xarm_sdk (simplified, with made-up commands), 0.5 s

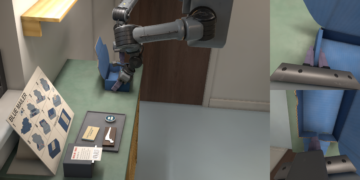R 439 -134 85, -4 0 -100, 95 31 -4, 0. L 454 75 23, 54 3 -84, 6 -100 0, 13. Base. Camera 223 1694 993, 6 -86 -51, -100 -9 3
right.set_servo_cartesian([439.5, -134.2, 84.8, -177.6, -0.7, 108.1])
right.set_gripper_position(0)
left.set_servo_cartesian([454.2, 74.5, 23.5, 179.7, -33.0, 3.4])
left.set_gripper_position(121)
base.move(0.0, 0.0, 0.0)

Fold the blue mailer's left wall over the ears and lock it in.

right.set_servo_cartesian([446.8, -217.1, 79.4, -180.4, -1.3, 146.1])
right.set_gripper_position(4)
left.set_servo_cartesian([458.0, 76.2, 19.3, 179.6, -35.1, 3.4])
left.set_gripper_position(37)
base.move(0.0, 0.1, 0.0)
